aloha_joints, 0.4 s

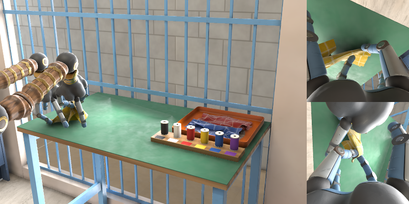R joints -51 12 41 98 11 -76 40, 711 2 92, 45 37 -81, 80 -56 19, 0, tips 0 -11 175, 116 0 177, 0 8 173, -116 0 177. L joints -47 24 53 83 -14 -90 -31, 698 119 5, 13 -8 -99, -89 43 -15, 35, tips 0 28 177, 144 0 159, 0 -26 177, -144 0 159. Torso joints 516. Base. Camera -390 -1065 618, 81 48 -33, 51 -86 -2
[-0.829, 0.418, 0.932, 1.441, -0.240, -1.565, -0.544, 0.18, 0.000, 0.028, 0.177, 0.144, 0.000, 0.159, 0.000, -0.026, 0.177, -0.144, 0.000, 0.159, -0.884, 0.203, 0.716, 1.717, 0.184, -1.326, 0.699, 0.00, 0.000, -0.011, 0.175, 0.116, 0.000, 0.177, 0.000, 0.008, 0.173, -0.116, 0.000, 0.177, 0.516, 0.000, 0.000, 0.000]

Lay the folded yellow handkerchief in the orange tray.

[-0.824, 0.421, 0.927, 1.434, -0.253, -1.572, -0.543, 0.11, 0.000, 0.020, 0.174, 0.144, 0.000, 0.159, 0.000, -0.014, 0.172, -0.143, 0.000, 0.160, -0.884, 0.203, 0.716, 1.717, 0.184, -1.326, 0.699, 0.00, 0.000, 0.004, 0.164, 0.116, 0.000, 0.177, 0.000, -0.015, 0.156, -0.115, 0.000, 0.177, 0.516, 0.000, 0.000, 0.000]
